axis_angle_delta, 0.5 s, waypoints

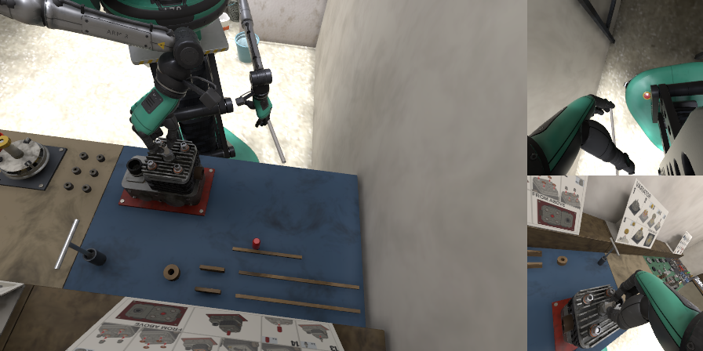R 411 -95 992, 0 0 -100, 34 -94 0, 1, tips 16 35 124, 17 57 126, 6 45 62, -11 42 56, -22 41 51. L 73 213 636, -59 -27 -76, -63 -43 65, 96, tips 15 12 123, 21 -106 124, 4 -106 125, -13 -107 122, -28 -104 102. Base. Camera 811 -29 1522, -44 20 -87, 31 95 6

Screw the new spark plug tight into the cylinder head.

right position: 0.0 0.1 0.0; rotation: -0.18 0.51 0.84 1.6; gripper: 0.0; thumb: 0.2 0.6 -0.1; index: 0.1 -0.7 -0.2; middle: 0.0 0.0 0.0; ring: 0.0 0.0 0.0; little: 0.1 -0.1 0.0
left position: 0.0 0.0 0.0
base: 0.0 0.0 0.0
